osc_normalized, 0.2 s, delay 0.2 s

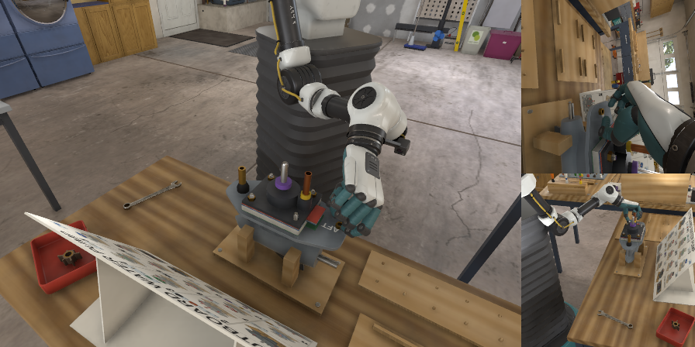R 533 -347 181, -9 -55 -83, 96 -27 8, 10, tips 18 29 106, 18 65 107, 6 43 74, -10 40 66, -21 39 60. Base. Camera 781 -631 562, -70 38 -61, 47 88 1

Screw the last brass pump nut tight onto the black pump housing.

[0.000, 0.018, -0.012, 0.288, -0.119, -0.227, 0.79, 0.000, 0.000, 0.000, 0.000, 0.000, 0.000, 0.000, 0.000, 0.000, 0.000, 0.000, 0.000, 0.000, 0.000, 0.000, 0.000, 0.000, 0.000]
